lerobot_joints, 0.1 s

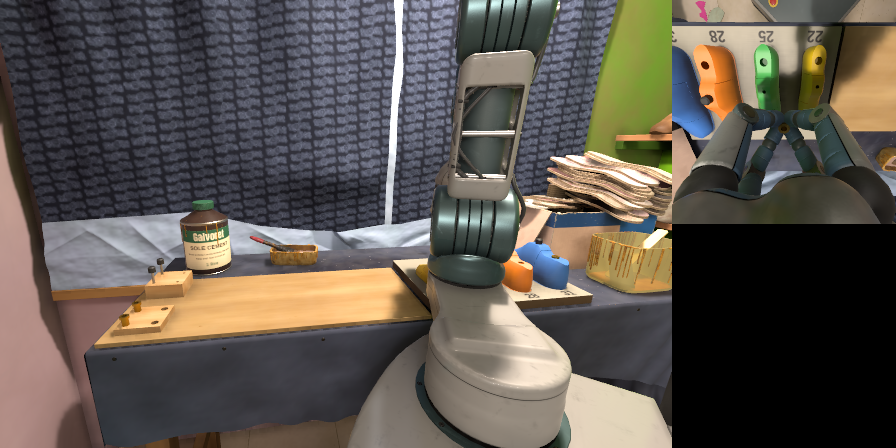R joints 69 7 -20 131 0 69 -72, 174 -373 137, 0 0 -100, 100 -7 0, 6, tips 0 -13 156, 12 0 156, 0 12 156, -12 0 156. Torso joints 447. Base. Camera 55 339 324, 51 -82 -25, -85 -53 1
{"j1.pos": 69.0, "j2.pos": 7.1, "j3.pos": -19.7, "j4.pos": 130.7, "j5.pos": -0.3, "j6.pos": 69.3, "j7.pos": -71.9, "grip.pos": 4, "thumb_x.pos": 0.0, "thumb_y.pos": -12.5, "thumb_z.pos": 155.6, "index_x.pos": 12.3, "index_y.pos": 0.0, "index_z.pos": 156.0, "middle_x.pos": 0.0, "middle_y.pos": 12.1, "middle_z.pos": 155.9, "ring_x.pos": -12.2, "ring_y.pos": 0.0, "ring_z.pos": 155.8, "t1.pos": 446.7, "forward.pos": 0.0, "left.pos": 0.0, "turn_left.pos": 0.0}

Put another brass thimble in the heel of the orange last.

{"j1.pos": 76.3, "j2.pos": 7.6, "j3.pos": -19.7, "j4.pos": 130.7, "j5.pos": 0.6, "j6.pos": 69.1, "j7.pos": -80.6, "grip.pos": 0, "thumb_x.pos": 0.0, "thumb_y.pos": -3.9, "thumb_z.pos": 151.1, "index_x.pos": -3.0, "index_y.pos": 0.0, "index_z.pos": 147.5, "middle_x.pos": 0.0, "middle_y.pos": -2.9, "middle_z.pos": 147.5, "ring_x.pos": 3.1, "ring_y.pos": 0.0, "ring_z.pos": 147.4, "t1.pos": 446.7, "forward.pos": 0.2, "left.pos": 0.0, "turn_left.pos": 0.0}
